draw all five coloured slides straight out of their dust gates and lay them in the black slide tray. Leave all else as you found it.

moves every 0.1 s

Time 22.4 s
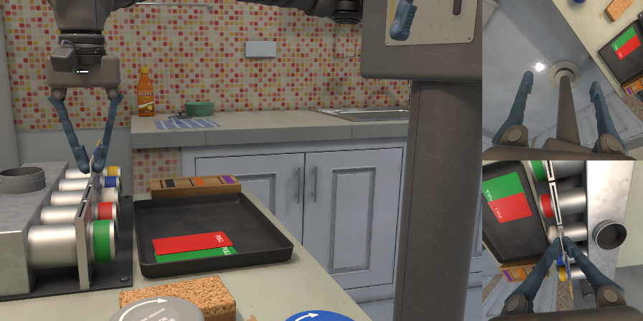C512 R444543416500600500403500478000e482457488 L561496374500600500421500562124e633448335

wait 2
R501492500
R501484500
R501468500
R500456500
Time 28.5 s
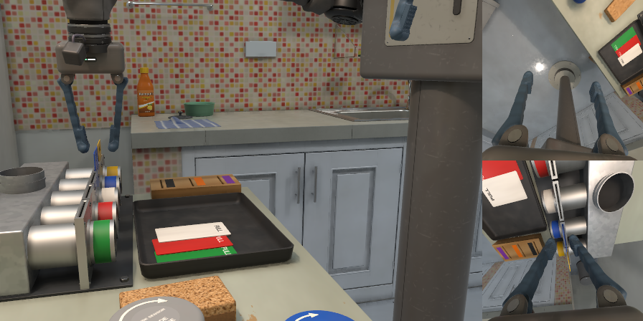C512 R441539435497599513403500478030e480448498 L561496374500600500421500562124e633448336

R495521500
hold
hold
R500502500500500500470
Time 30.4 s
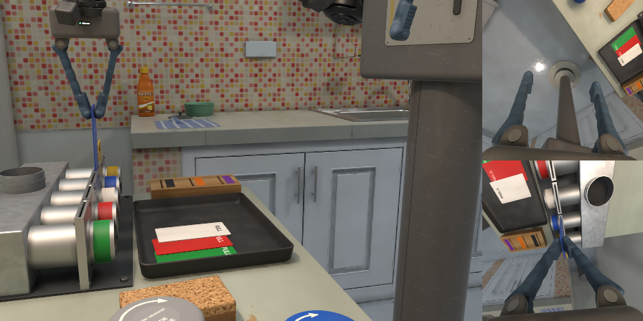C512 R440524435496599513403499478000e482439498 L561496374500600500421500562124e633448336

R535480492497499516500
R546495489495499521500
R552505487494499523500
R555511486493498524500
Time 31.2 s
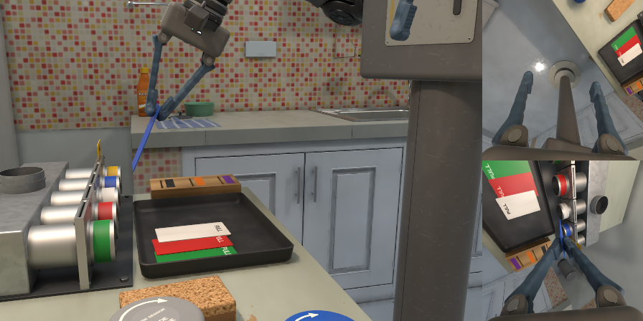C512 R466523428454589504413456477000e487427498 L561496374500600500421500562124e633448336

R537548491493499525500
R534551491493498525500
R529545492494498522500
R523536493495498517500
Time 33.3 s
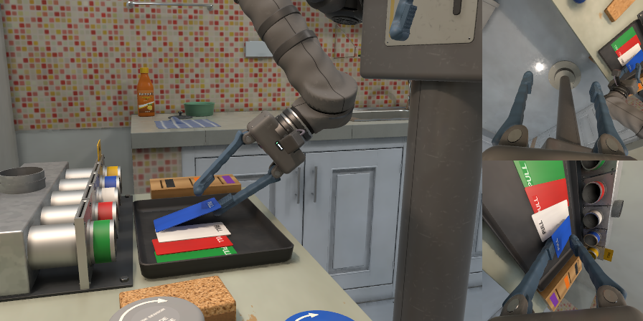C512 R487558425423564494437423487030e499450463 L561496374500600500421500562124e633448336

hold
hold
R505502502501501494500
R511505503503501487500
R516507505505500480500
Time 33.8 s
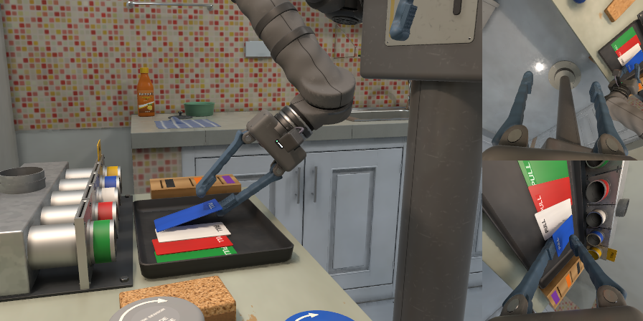C512 R488559426428569496432428486030e497450465 L561496374500600500421500562124e633448336

R519505505506500476500
R514492506506500476500
R504476507506500476500
R485467512506500479500
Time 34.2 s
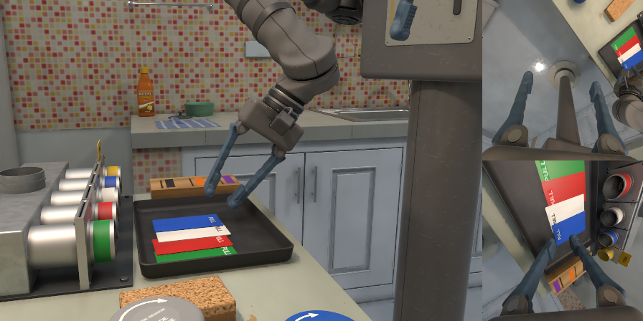C512 R492556428447585501417448482030e490447476 L561496374500600500421500562124e633448336

R466466518506500482500
R452470524507501485500
R444473527507501486500
R442474529507501487500
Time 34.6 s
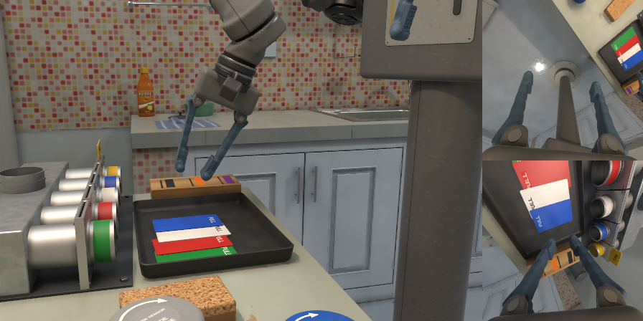C512 R478547435462592508409464479030e483440494 L561496374500600500421500562124e633448335

R441475529507501487500
R440475530507501487500
R440475529506501488500e492502536
R440475530506500488500e493507530
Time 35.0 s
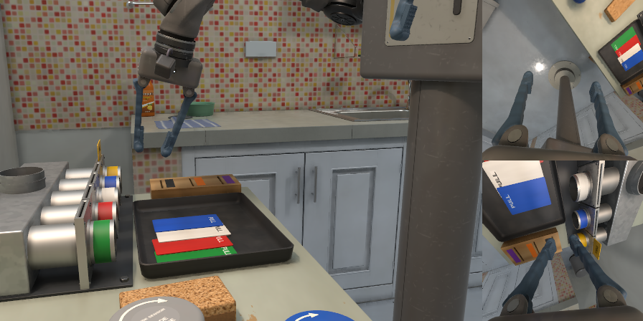C512 R462540443473595514405476478030e480438507 L561496374500600500421500562124e633448336

R441476530507500488500e494508521
R442481528507500487500e497507507
R445488524507501487500e497513495
R455504517506501489500e496524486
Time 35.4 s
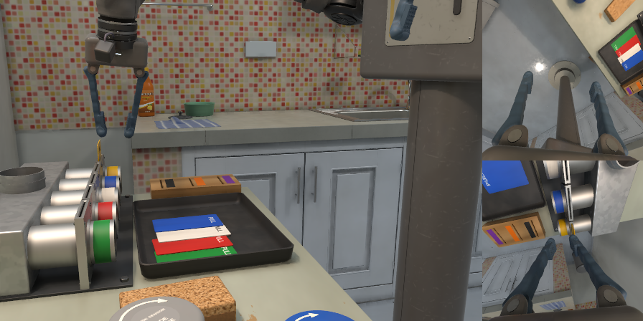C512 R442534452488597521403493478030e478441512 L561496374500600500421500562124e633448335

R468520509505500491500
R482529503504500495500
R492528500
R497520500
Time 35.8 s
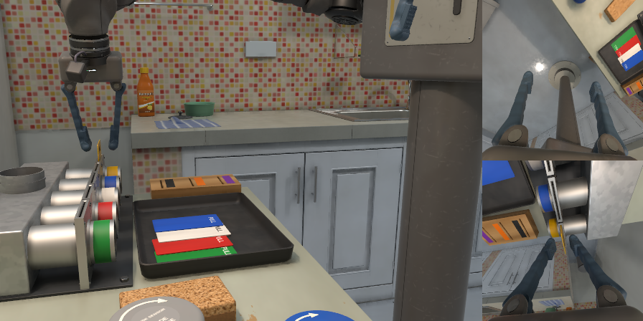C512 R436541454495597525402501478030e477449507 L561496374500600500421500562124e633448336

R499511500
hold
R500502500500500500470
hold
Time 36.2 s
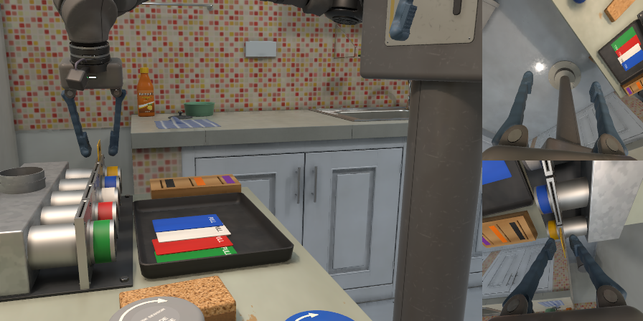C512 R436543454494597525402500478030e477451506 L561496374500600500421500562124e633448336

R500500500
hold
hold
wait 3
R501492500
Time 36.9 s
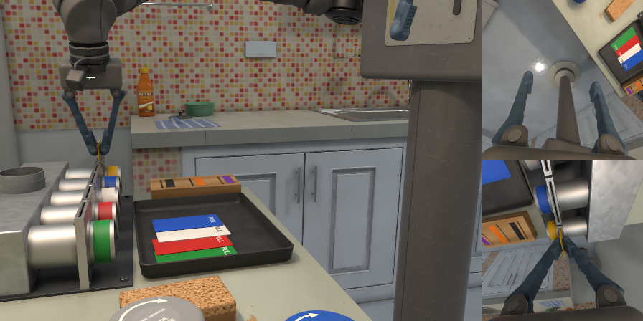C512 R436543454494597525402500478000e477451506 L561496374500600500421500562124e633448336

R501484500
R501469500
R501456500
R500443500
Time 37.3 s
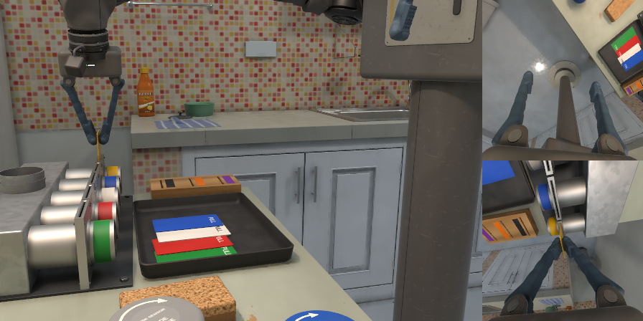C512 R436538454494597525402500478000e478447507 L561496374500600500421500562124e633448336

R502437499500499501500
R510446495499499505500
R522460490498499509500
R537480485496499516500
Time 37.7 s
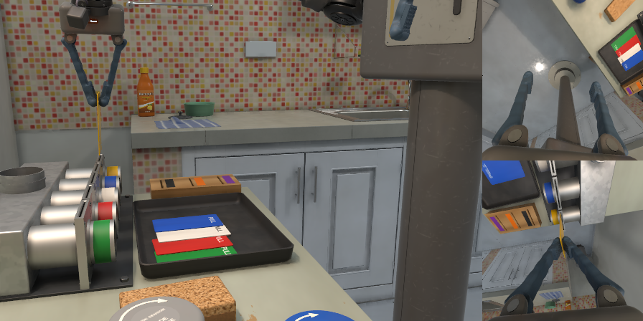C512 R438519453490597524403496477000e480436510 L561496374500600500421500562124e633448336

R547495480495499521500
R554506477494499524500
R557511475494499525500
R556517476493498525500
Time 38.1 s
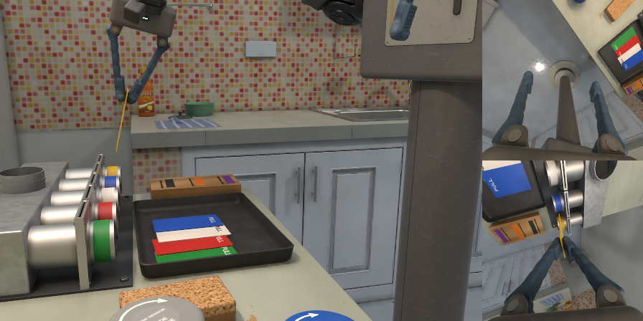C512 R453519446467592519407472477000e482431512 L561496374500600500421500562124e633448335

R553524478493498525500
R547534480493498525500
R542542481493498525500
R538549483493499525500
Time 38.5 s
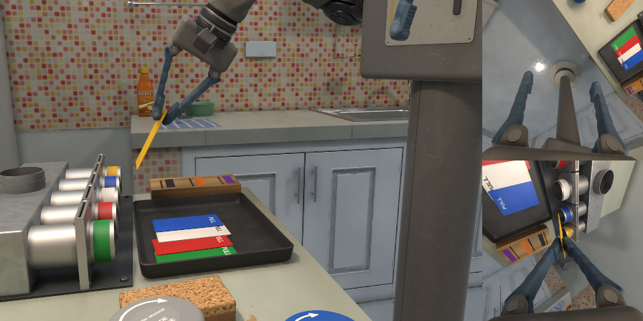C512 R468528440443581513419446478000e484431500 L561496374500600500421500562124e633448336

R535551484493498525500
R530545487494498521500
R523536490495498517500
R515522493
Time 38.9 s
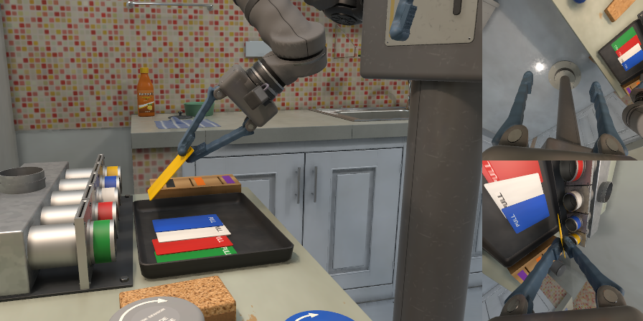C512 R477542435425566507434427480000e490440478 L561496374500600500421500562124e633448336

hold
R503504499499500502500
R501501500
hold
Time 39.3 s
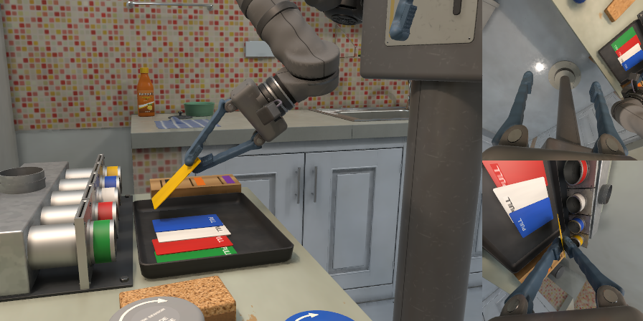C512 R479545435422563506438424481000e492443474 L561496374500600500421500562124e633448336

hold
R500510500
R501519500500501501500e499519494
R505527501498502501500e499526492
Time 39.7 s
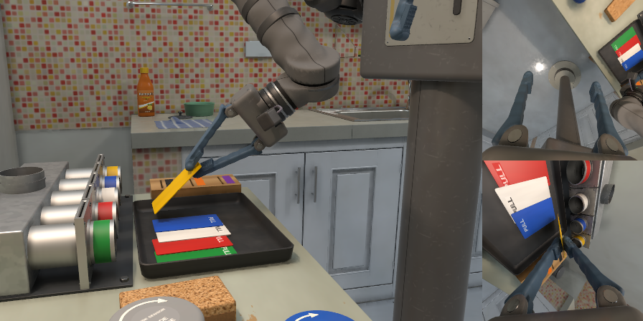C512 R480548435422562506438424482000e492445473 L561496374500600500421500562124e633448335

R509529502496503500500e500528492
R512528504494504500500
R513524504494504499524
R510517503
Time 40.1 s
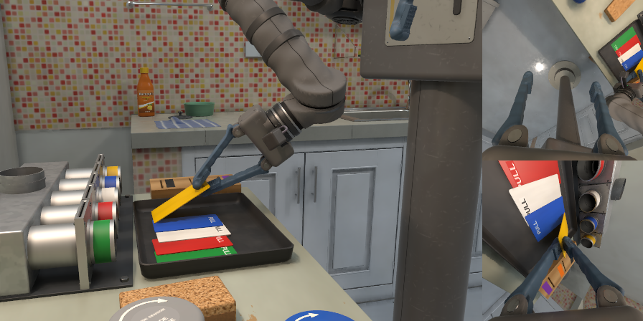C512 R483556436422563506437423489000e492453470 L561496374500600500421500562124e633448336

hold
R503504501499501500500
hold
hold
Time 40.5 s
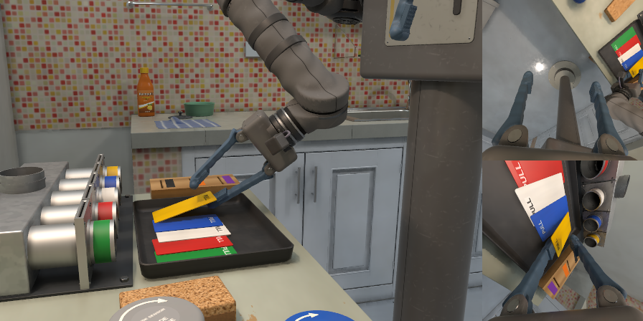C512 R484558436422563506437423490030e493455469 L561496374500600500421500562124e633448336

hold
hold
R505502501502500493500
R511504503503500487500
R517506505505500480500
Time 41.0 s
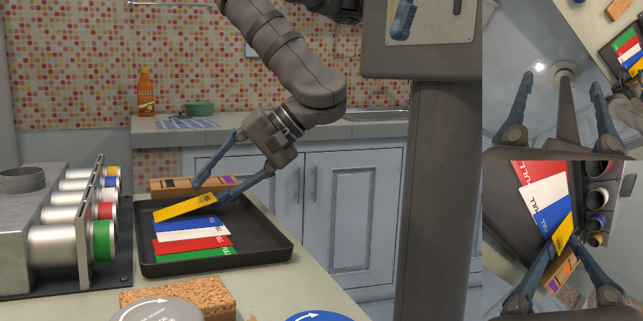C512 R486559436427568507432428489030e491455471 L561496374500600500421500562124e633448336

R520504505506500477540
R518491504506500476500
R513474503506500477500
R508456502505500478500
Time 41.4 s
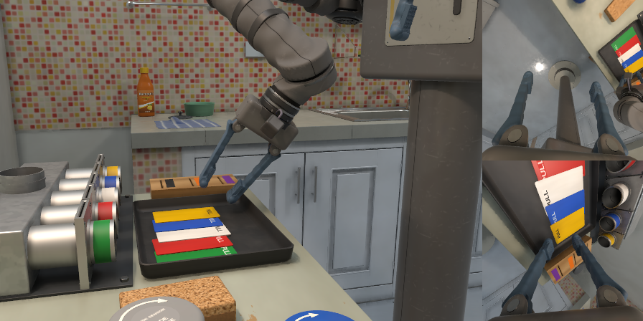C512 R491556438445583512416447485054e486453481 L561496374500600500421500562124e633448335

R504443501505500479500
R503437500505500480500
R502436500505500481500
R502444500504500484500
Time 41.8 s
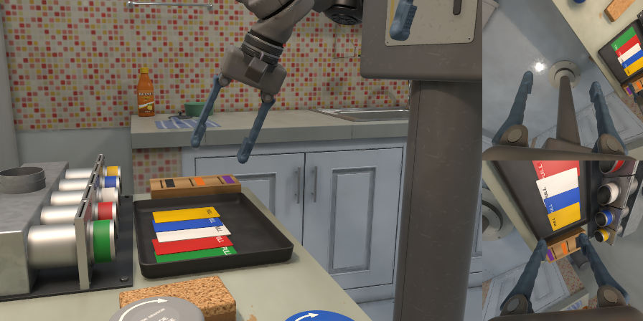C512 R492539438461591516408464483070e483442493 L561496374500600500421500562124e633448335

R501457500503500487500
R501473500
hold
hold
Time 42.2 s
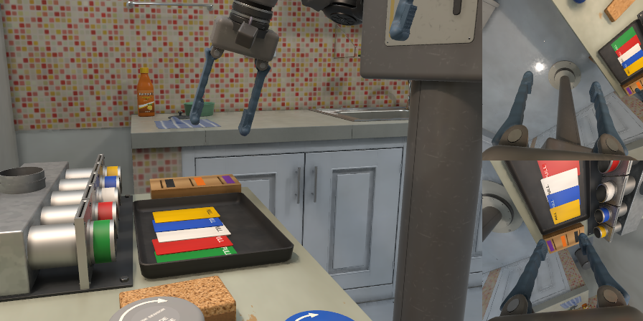C512 R492528438472594518405475482070e483436499 L561496374500600500421500562124e633448335

hold
hold
hold
hold
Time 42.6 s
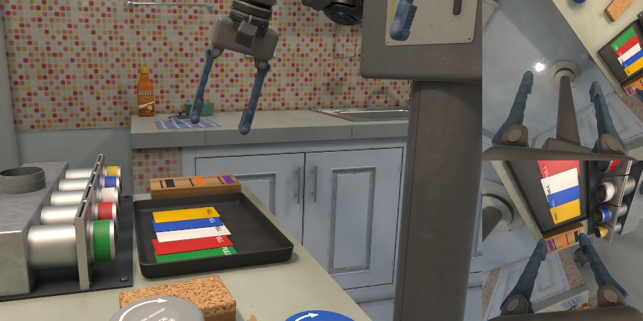C512 R492528438472594518405475482070e483436499 L561496374500600500421500562124e633448336

hold
hold
hold
hold
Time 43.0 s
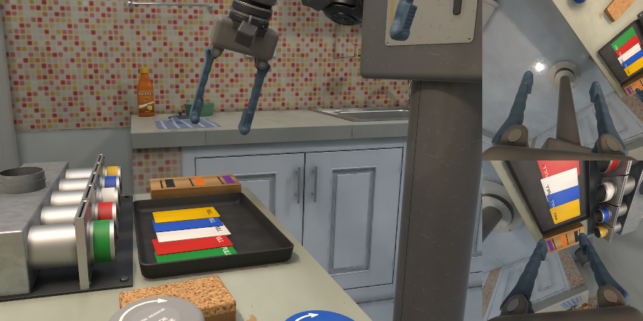C512 R492528438472594518405475482070e483436499 L561496374500600500421500562124e633448336

done
